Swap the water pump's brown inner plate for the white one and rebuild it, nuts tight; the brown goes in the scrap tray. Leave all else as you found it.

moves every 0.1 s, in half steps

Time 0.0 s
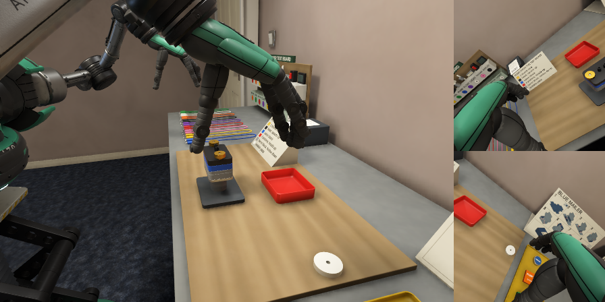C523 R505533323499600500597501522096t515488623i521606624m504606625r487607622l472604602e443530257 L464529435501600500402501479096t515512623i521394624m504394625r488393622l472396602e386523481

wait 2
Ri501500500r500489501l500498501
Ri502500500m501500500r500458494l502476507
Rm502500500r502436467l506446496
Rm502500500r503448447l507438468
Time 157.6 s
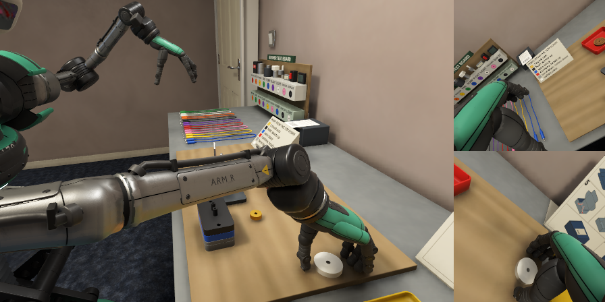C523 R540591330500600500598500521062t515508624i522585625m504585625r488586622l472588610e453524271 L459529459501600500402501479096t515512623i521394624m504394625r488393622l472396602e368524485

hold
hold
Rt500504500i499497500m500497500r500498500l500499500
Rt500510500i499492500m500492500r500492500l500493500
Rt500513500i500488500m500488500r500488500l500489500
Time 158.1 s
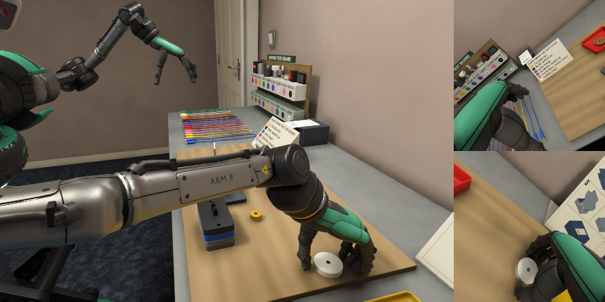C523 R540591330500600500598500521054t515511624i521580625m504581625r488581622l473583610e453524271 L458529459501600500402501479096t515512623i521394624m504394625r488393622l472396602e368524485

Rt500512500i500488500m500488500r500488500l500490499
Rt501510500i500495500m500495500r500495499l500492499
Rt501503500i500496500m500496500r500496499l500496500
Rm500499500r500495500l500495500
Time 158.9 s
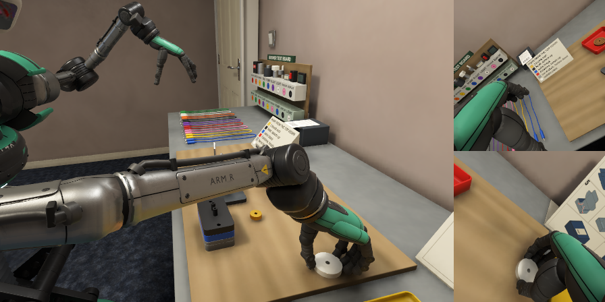C523 R540591330499600500598500522037t515519624i521570625m504573625r488568622l473570609e453524271 L458529459501600500402501479096t515512623i521394624m504394625r488393622l472396602e368524485

R499490501i499491499
R496476507i499491498m500492499r500497500l500497500
R482460525t501513498
R463450545t500511498i500493498m500493498
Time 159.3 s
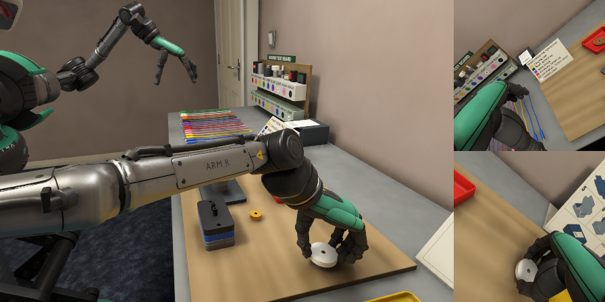C523 R537585334500600500598500521036t515519624i521569625m504572626r488565622l472567609e452523270 L459529459500600500402500479096t515512623i521394624m504394625r488393622l472396602e368524485

R448444564
R441442574500498500500t500514497
R439442580t501516497i500493498e506468520
R437444581500498500500t501518496i499492498m501493498e508466527
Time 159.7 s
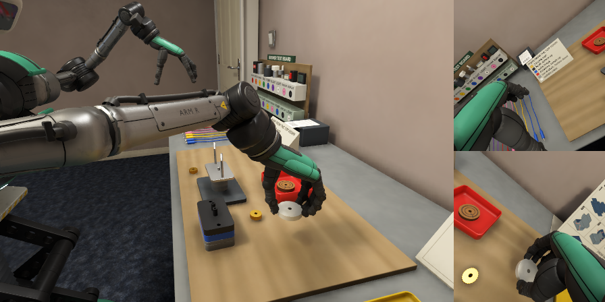C523 R525573349500600500597500522036t515519624i521569625m504572626r488565622l472567609e453517272 L458529459500600500402500479096t515512623i521394624m504394625r488393622l472396602e368524485

R436446583e510468534
R436446583500498500500e510472536
R435450584e510472542
R435452584501498501500e510472548
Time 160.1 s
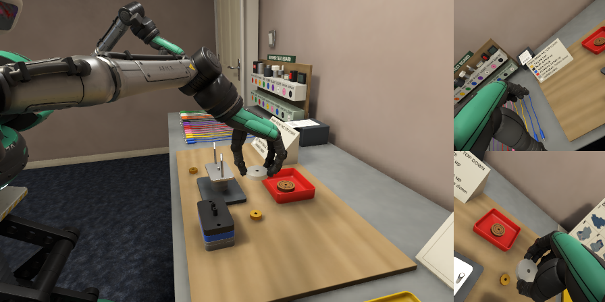C523 R513564364501600500597499523036t515520624i521569625m504572626r488565622l472567609e455511280 L458529459501600500402501479096t515512623i521394624m504394625r488393622l472396602e368524485

R435456584e509470555
R433458586500496500500e506470555
R433466586e505470562
R435480581
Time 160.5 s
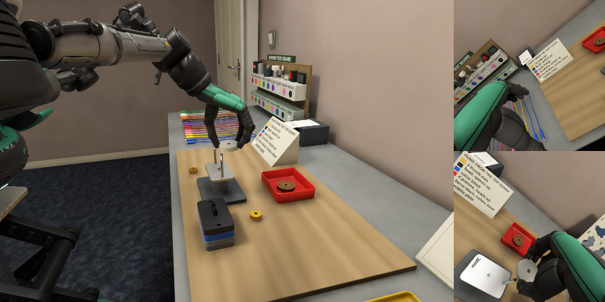C523 R498555384501600500597499525036t515520624i521569625m504572626r488565622l472567609e456505292 L458529459501600500402501479096t515512623i521394624m504394625r488393622l472396602e368524485

R452498562500498503500t500515497
R469516539t500517497
R486516517
Rt500512498i500494499m500494498
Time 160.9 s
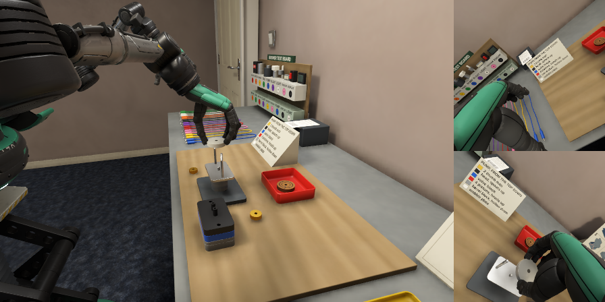C523 R492557391500600500597501526036t514519624i521569625m504572626r488565622l472567609e457504300 L459529459501600500402500479096t515512623i521394624m504394625r488393622l472396602e368524485

R500500500
Rt501512498
R500502500
R501514501
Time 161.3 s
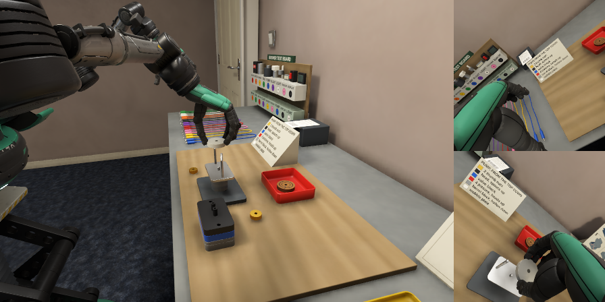C523 R492557392499600500597500526036t514519624i521569625m504572625r488565622l472567609e457504300 L458529459501600500402501479096t515512623i521394624m504394625r488393622l472396602e368524485

R503530503
R503548503
R501558501501500499500e506520503
R500554500
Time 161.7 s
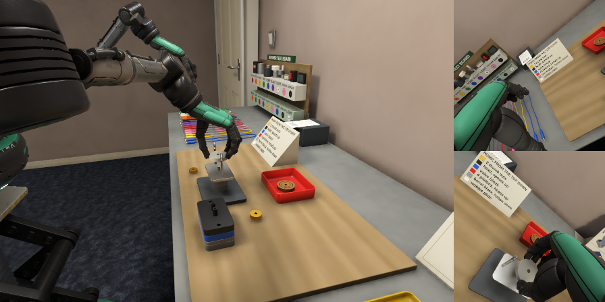C523 R493568392500600500597500526036t514519624i521569625m504572625r488565622l472567609e458508300 L459529459501600500402501479096t515512623i521394624m504394625r488393622l472396602e368524485

R499540501
R499524501
R500512500
R501506499
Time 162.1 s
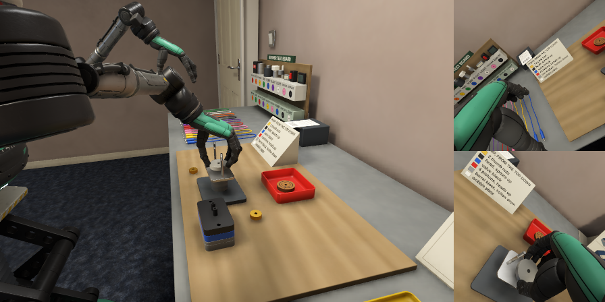C523 R493572392500600501597500526036t514519624i521569625m504572625r488565622l472567609e459511301 L458529459501600500402501479096t515512623i521394624m504394625r488393622l472396602e368524485

R503504497
R501506499
R500508500
R500510500
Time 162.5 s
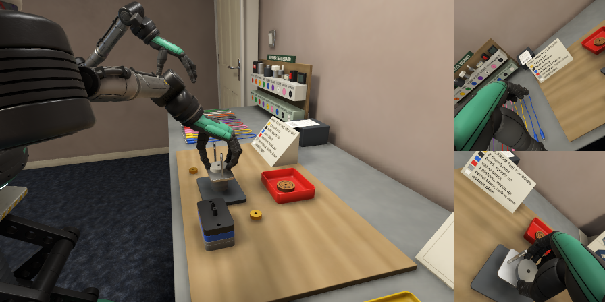C523 R493574392500600501597500526037t514519624i521569625m504572625r488565622l472567609e459511301 L458529459501600500402501479096t515512623i521394624m504394625r488393622l472396602e368524485

R500508500
R500506500
Rt500513498
Rt501515497i500493499m501493498
Rt501517497
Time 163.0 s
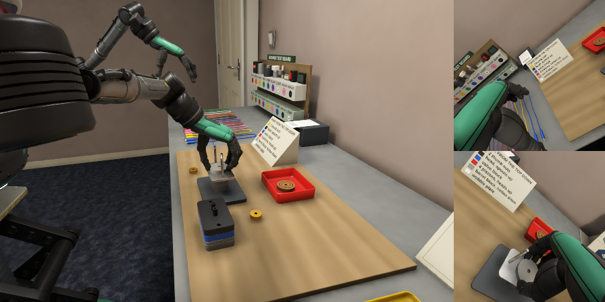C523 R493575392500600501597500526036t514519624i521569625m504572625r488565622l472567609e459512301 L458529459501600500402501479096t515512623i521394624m504394625r488393622l472396602e368524485

Rt501513498i499494499m500494499
R499502499t500504499i500498499m500498499
R499500499t500499500i500501500m499500500r500501500l500501500
Rt500498500i500502500m500501500r500502500l500502500
R500502500t500498500i500502500m500502500r500503500l500503500
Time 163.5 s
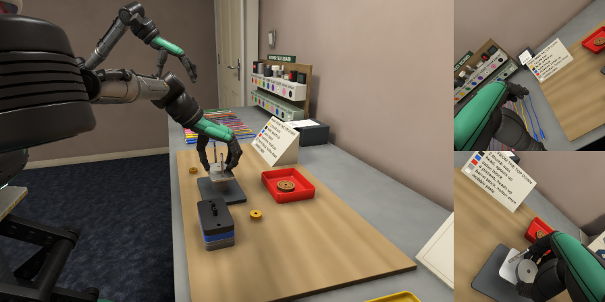C523 R493575392500600501597500526039t514517624i521570625m504573625r488566622l472567609e459512301 L458529459501600500402501479096t515512623i521394624m504394625r488393622l472396602e368524485

Rt500498500i500503500m500503500r500503500l500503500
R500498500t500495500i500508500m500507500r500507500l500507500
R500486500t501491500i500516500m500513500r500515500l500517500
R500470500t501493500i500517500m500513500r500515500l500517500
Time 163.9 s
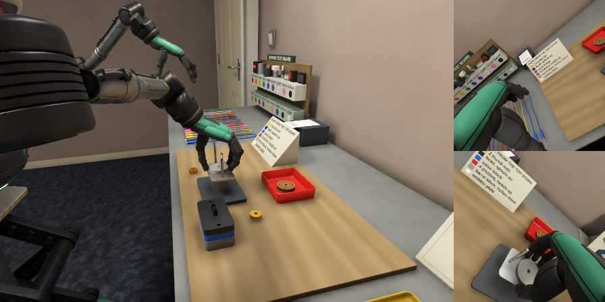C523 R493574392500600501597500526052t514512624i521578625m504580625r488574622l472576609e459512301 L458529459501600500402501479096t515512623i521394624m504394625r488393622l472396602e368524485

R500450500i500508500m500507500r500512500e494476497
R499438499m500501500e491466497
R499442499i500498500
R500458500
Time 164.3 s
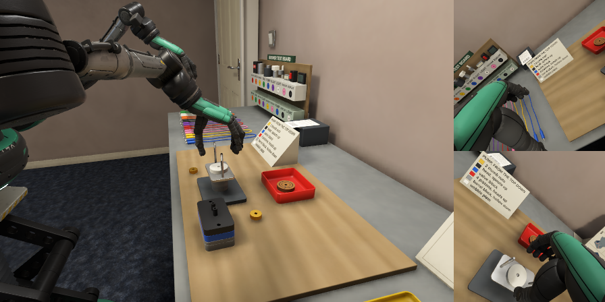C523 R493563392500600501597500526063t515508624i521586625m504586625r488585622l472588609e457506300 L458529459501600500402500479096t515512623i521394624m504394625r488393622l472396602e368525485

R500476500
hold
hold
hold
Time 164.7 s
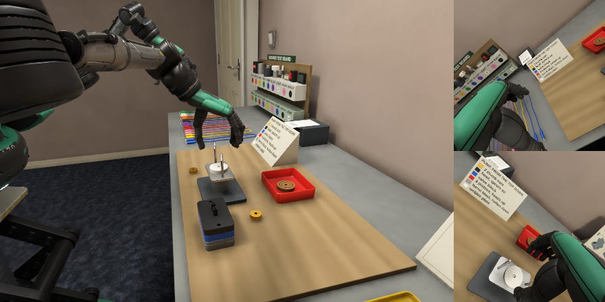C523 R493560392500600500597500526063t515508624i521586625m504586625r488586622l472588609e457505300 L458529459501600500402501479096t515512623i521394624m504394625r488393622l472396602e368525485

R499508480501498501500t500495500i500505500m500505500r500506499l501502500
R500516459504498501500t500493500i500507500m500507500r500507499l501504499
R498528432509496503500t500494500m500506500l500504499
R499534414511496502500r500503500l499504499
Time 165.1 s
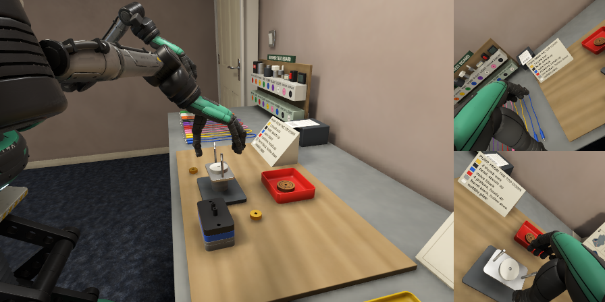C523 R493562387500600503596500527073t515503624i521591625m504591625r488591621l473591608e457508291 L458529459501600500402501479096t515512623i521394624m504394625r488393622l472396602e368525485

R497540401514496505500l499503499e474530388
R498540400514494505500e461530384
R497540401514494505500e451532388
R497538407513496504500
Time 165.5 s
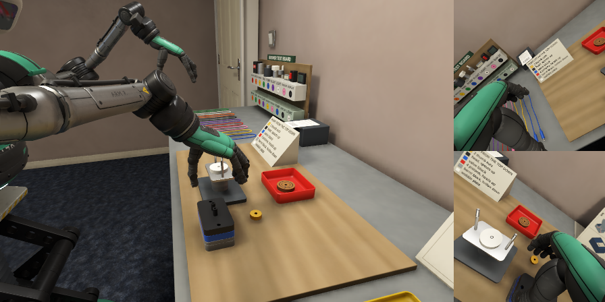C523 R492571364496599514595500531076t515501624i521592625m504592625r488593621l472594607e449514267 L458529459501600500402501479096t515512623i521394624m504394625r488393622l472396602e368524485

R498530424510496504500
R500522445506496503500
R499512472
R500504492501500501500
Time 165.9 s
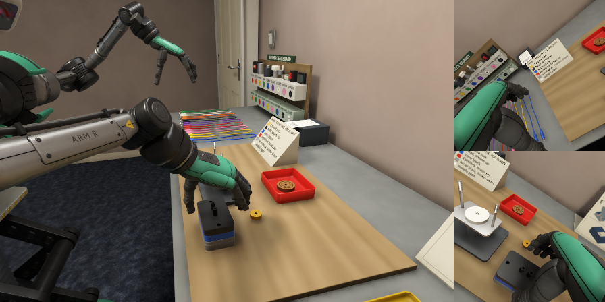C523 R491576353494598519594499533076t515501624i521592625m504592625r488593621l472594607e441519255 L458529459501600500402501479096t515512623i521394624m504394625r488393622l472396602e368524485

hold
R500498500
R500502500
R500518500
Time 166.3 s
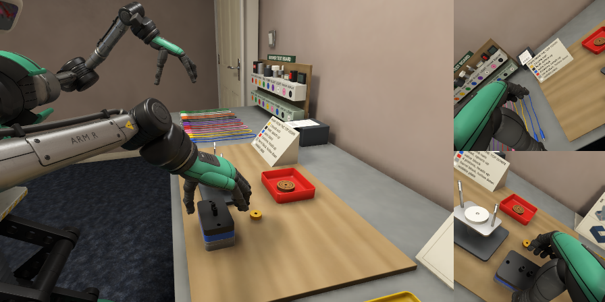C523 R491576353493598520594500533076t515501624i521592625m504592625r488593621l472594607e441520255 L458529459501600500402501479096t515512623i521394624m504394625r488393622l472396602e368524485

R500536500
R500550500
R500554500499502499500
R500544500
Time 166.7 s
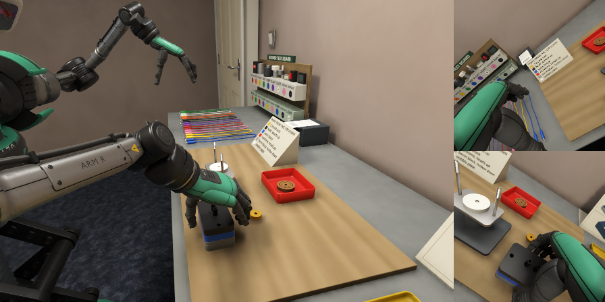C523 R491584352493598520594500533076t515501624i521592625m504592625r488593621l472594607e442523255 L458529459501600500402501479096t515512623i521394624m504394625r488393622l472396602e368524485

R499530501500500500500e504504504
R497516500
R500504500
hold
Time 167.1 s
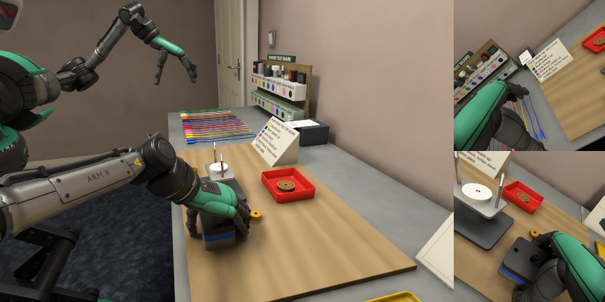C523 R491590353494598520595500532076t515501624i521592625m504592625r488593621l472594607e443524256 L458529459501600500402501479096t515512623i521394624m504394625r488393622l472396602e368524485

hold
Rt500506500i500494500m500494500r500494500l500495502
Rt500512500i500489500m500489500r500488500l500489502
Rt500513500i500488500m500488500r500488500l500488501
Rt500512500i500488500m500488500r500488500l500489500
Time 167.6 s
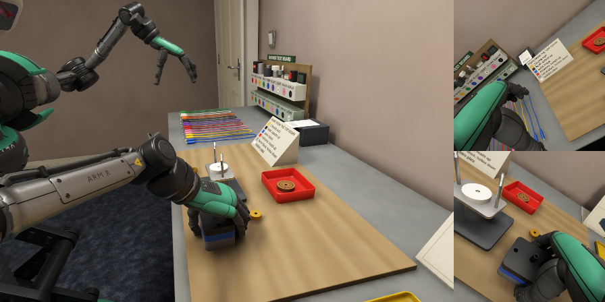C523 R491590353494598520595500532058t515510624i521583625m504584625r488583621l472584610e443524256 L458529459501600500402501479096t515512623i521394624m504394625r488393622l472396602e368524485

Rt500502500i499500500m500501500r500497500l500498500
Rt501512499i499495500m500501500l500501500
Rt501524496i499490499m500499499r500499500
Rt502528495i500487498m500495499r500497500
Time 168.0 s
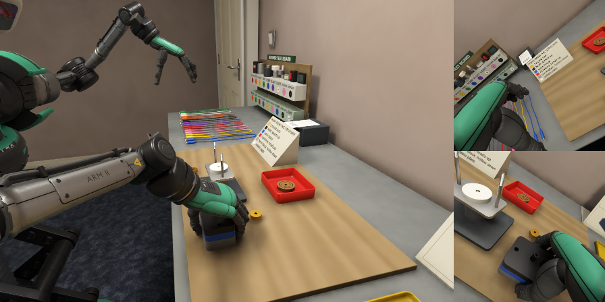C523 R491590353494598519595500532053t515514624i521582626m504582625r487580622l472582609e443524256 L458529459501600500402501479096t515512623i521394624m504394625r488393622l472396602e368524485

R500490500t502529494i500482497m500491498r500496500
R500474500i500481497m500490498l500495500
R500452503r500495499
R499430504
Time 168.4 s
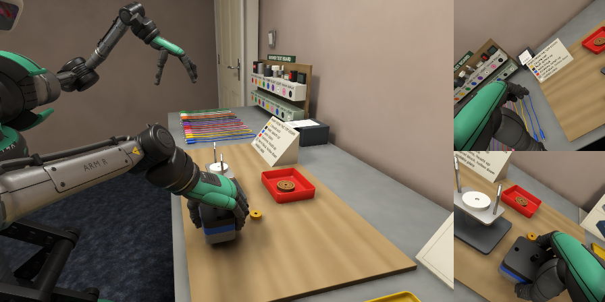C523 R491584353493598519595500532052t516514624i521581625m504581625r487579622l472578609e442523256 L459529459500600500402500479096t515512623i521394624m504394625r488393622l472396602e368524485

R499412513t501529494m501492499
R499404521e506462514
R500406533e512456522
R500410544501500501500
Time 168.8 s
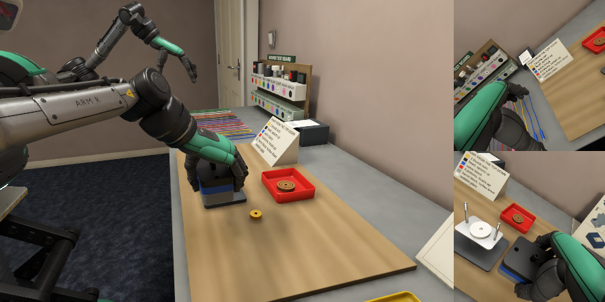C523 R491565358493598519595500532052t516513625i521581625m504580625r487579621l472578609e443515258 L458529459500600500402500479096t515512623i521394624m504394625r488393622l472396602e368524485

R499422559
R501430572
R500446582
R500462591e534470581
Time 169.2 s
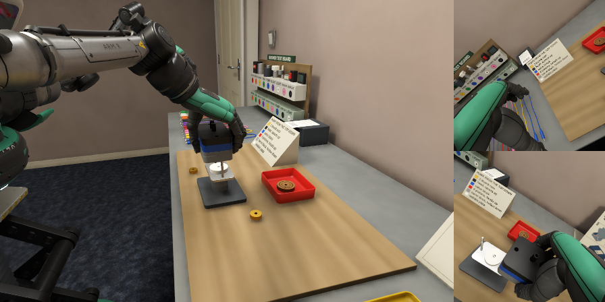C523 R492552373493598520595501533052t516513625i521581625m504580625r487579621l472578609e450509270 L459529459501600500402501479096t515512623i521394624m504394625r488393622l472396602e368525485

R500482591e529476583
R500498585t500530493r501496500e524486577
R499514565e519500562
R501522542e513506539
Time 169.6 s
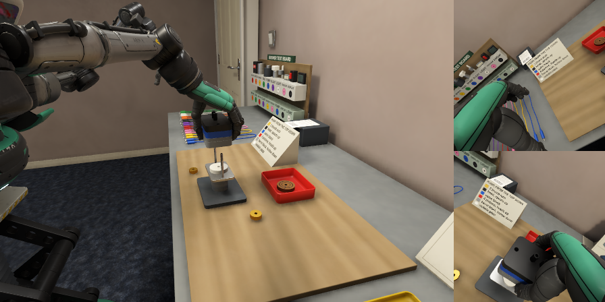C523 R492553389493598519595501532052t516514624i521581625m504580625r488579622l472578609e455506286 L459529459500600500402500479096t515512623i521394624m504394625r488393622l472396602e368525485

R501520520e506506520
R499510507
hold
hold
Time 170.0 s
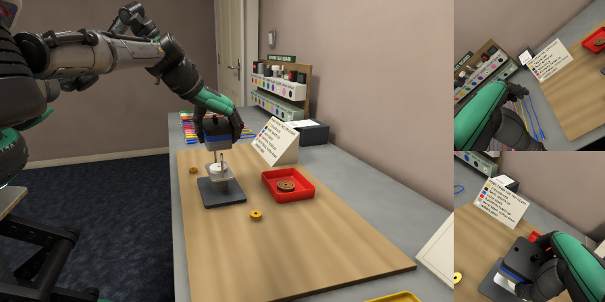C523 R492556391493598520595500532052t516514624i521581625m504580625r488579622l472578609e456507289 L458529459501600500402501479096t515512623i521394624m504394625r488393622l472396602e368524485

hold
R500504497
R500508497
R500508497
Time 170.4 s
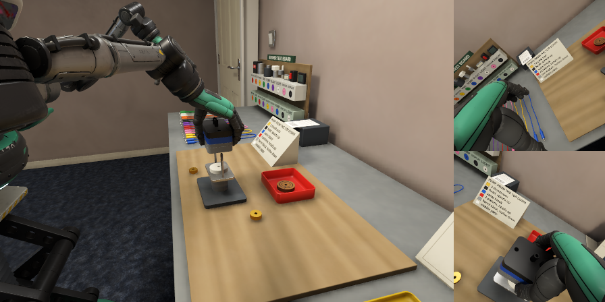C523 R492557391493598520595500532052t516514624i521581625m504580625r488579622l472578609e456507289 L459529459501600500402500479096t515512623i521394624m504394625r488393622l472396602e368524485

R500504500t499529493
R499504499
R499506499
R499506499
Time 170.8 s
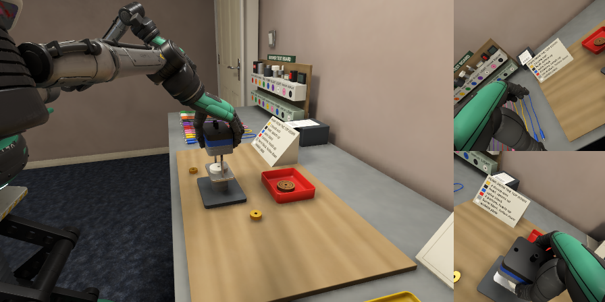C523 R492559391493598520595500532052t515513624i521581625m504580625r488579622l472578609e456508288 L459529459501600500402501479096t515512623i521394624m504394625r488393622l472396602e368524485

R500506500
R500506500
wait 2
R500500500
R500496500
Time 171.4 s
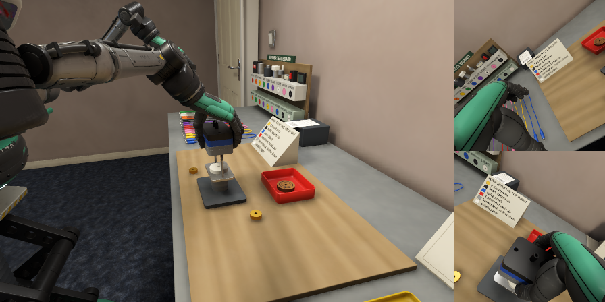C523 R492559391493598520595500532052t515513624i521581625m504580625r488579622l472578609e456508288 L458529459501600500402501479096t515512623i521394624m504394625r488393622l472396602e368524485

R503498500
R504498501
R501498501
R497496503
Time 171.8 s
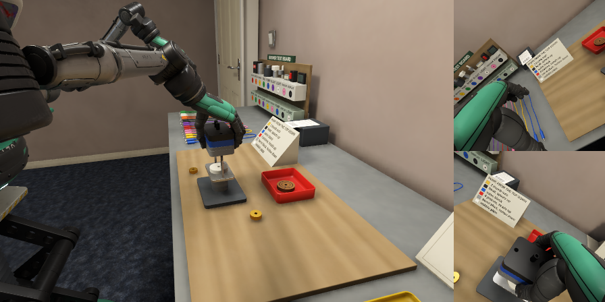C523 R493559391493598520595500532052t515513624i521581625m504580625r488579622l472578609e457508289 L459529459501600500402500479096t515512623i521394624m504394625r488393622l472396602e368524485

R494496500
R493496499
R496498496
R497498494
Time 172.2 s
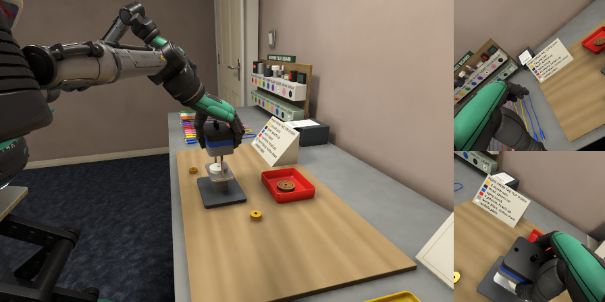C523 R492559391493598520595500532052t515514624i521581625m504581625r488579622l472578609e456508289 L459529459500600500402500479096t515512623i521394624m504394625r488393622l472396602e368524485

R498498496
R500498497t501529494i500483498m499492499l501498500
R500500500
R499502501
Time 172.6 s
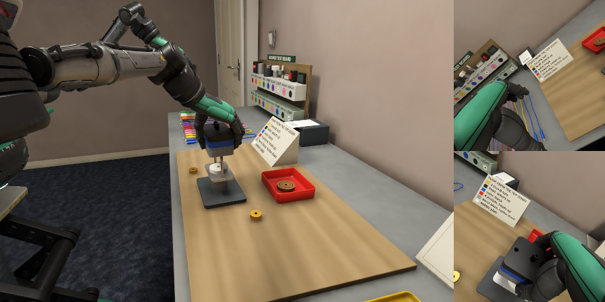C523 R492559391493598520595500532052t515513624i521581625m503580625r488579622l473578609e456509288 L458529459501600500402501479096t515512623i521394624m504394625r488393622l472396602e368524485

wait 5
R499496499
hold
hold
R499502499
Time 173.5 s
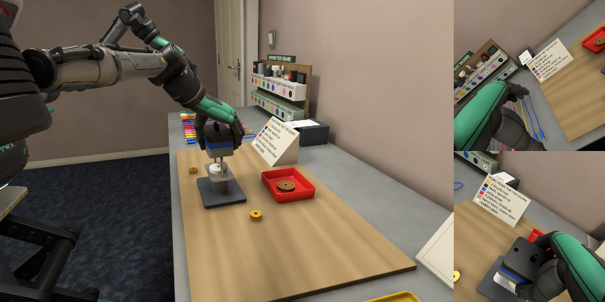C523 R492560391493598520595500532052t515513624i521581626m503580625r488579622l473578609e457509288 L459529459501600500402500479096t515512623i521394624m504394625r488393622l472396602e368524485

R499508499
R499512499
R499510501
R500506500r500495499l499498500
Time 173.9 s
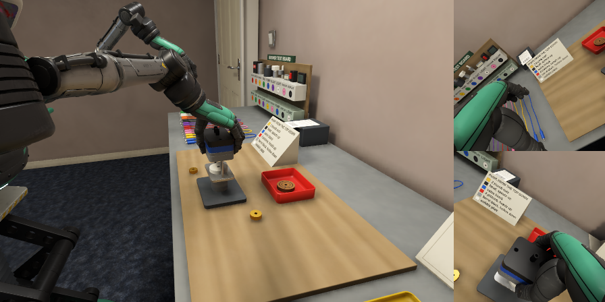C523 R492562391493598520595500533052t515513624i521581626m503580625r488579622l473578609e457510289 L459529459501600500402500479096t515512623i521394624m504394625r488393622l472396602e368524485

R501502501
R500500500
R497498503
R494498500
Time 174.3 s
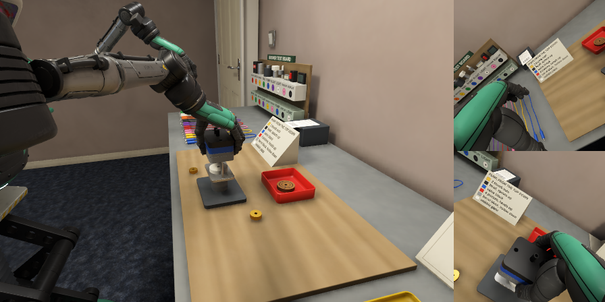C523 R492563391493598520595500532052t515513624i521581626m503580625r487579622l472578609e457510289 L459529459501600500402501479096t515512623i521394624m504394625r488393622l472396602e368524485

R494498497
R496498496
R497500494
R498500496e499494499
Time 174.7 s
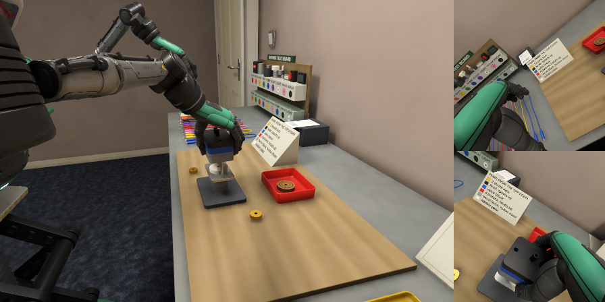C523 R492563391493598520595500533052t515513624i521581626m503580626r488579622l472578609e457510288 L459529459500600500402500479096t515512623i521394624m504394625r488393622l472396602e368524485

R501500496
R499502499
hold
R497502500
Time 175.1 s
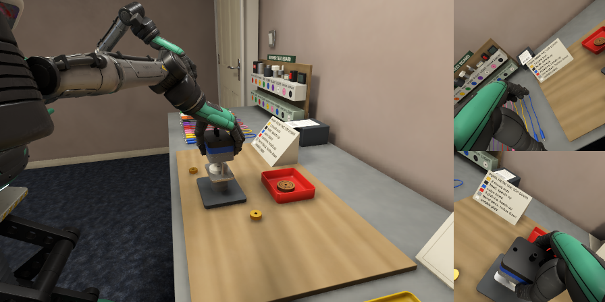C523 R492563391493598520595500533052t515513624i521581626m503580626r488579621l472578609e457510288 L459529459501600500402500479096t515512623i521394624m504394625r488393622l472396602e368525485

hold
hold
hold
R499488499
R499478499
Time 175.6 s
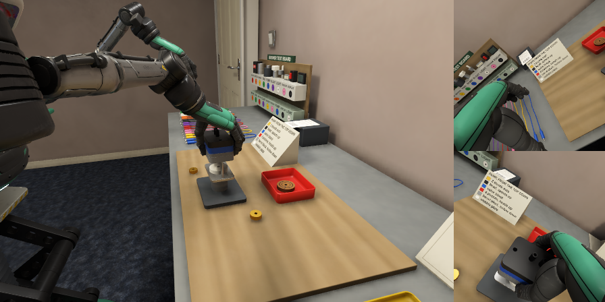C523 R492563391493598519595500533052t515513624i521581626m503580626r488579621l472578609e457510289 L459529459500600500402500479096t515512623i521394624m504394625r488393622l472396602e368525485

R497478500
hold
hold
hold
R497498500m501492498r500496499l501499500
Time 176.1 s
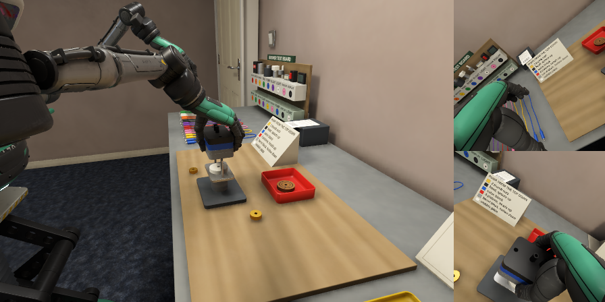C523 R492561391493598520595500533052t515513624i521581626m503580626r488579621l471578609e457509288 L459529459500600500402500479096t515512623i521394624m504394625r488393622l472396602e368525485

R497500500500502500500
R497504500
R497508500
R496508502
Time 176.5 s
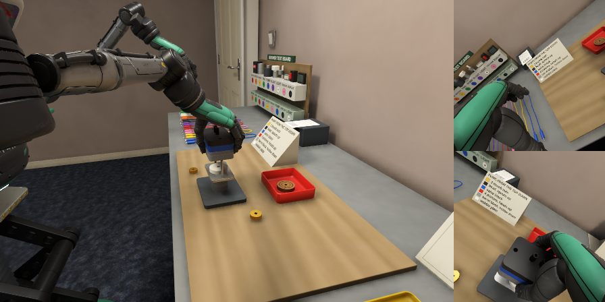C523 R492562391493598520595500532052t514513624i521581626m504580625r487579621l472578609e457509289 L459529459501600500402500479096t515512623i521394624m504394625r488393622l472396602e368525485

R496504502
R494500500
R493498499
R496498496
R498498496
